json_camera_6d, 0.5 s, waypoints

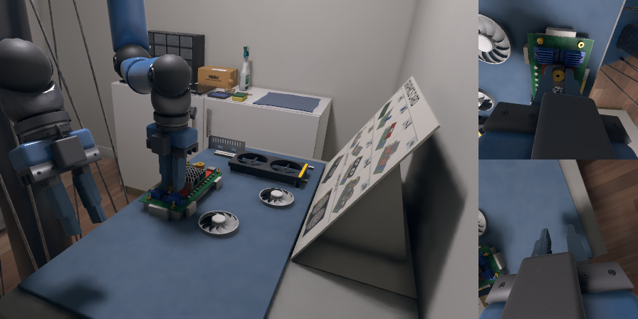R -220 87 473, 33 93 13, -56 30 -77, 28. L -141 47 709, -6 91 40, -88 -24 40, 20. Base. Camera 1253, 6 -91 -41
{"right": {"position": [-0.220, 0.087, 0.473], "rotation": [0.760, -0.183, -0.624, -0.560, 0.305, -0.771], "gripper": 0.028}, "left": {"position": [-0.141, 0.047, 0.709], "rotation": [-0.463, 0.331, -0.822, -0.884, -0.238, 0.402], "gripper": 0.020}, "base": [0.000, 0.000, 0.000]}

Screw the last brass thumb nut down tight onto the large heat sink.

{"right": {"position": [-0.220, 0.087, 0.473], "rotation": [0.760, -0.182, -0.624, -0.560, 0.305, -0.771], "gripper": 0.028}, "left": {"position": [-0.141, 0.047, 0.710], "rotation": [-0.600, 0.288, -0.746, -0.798, -0.288, 0.530], "gripper": 0.035}, "base": [0.000, 0.000, 0.000]}
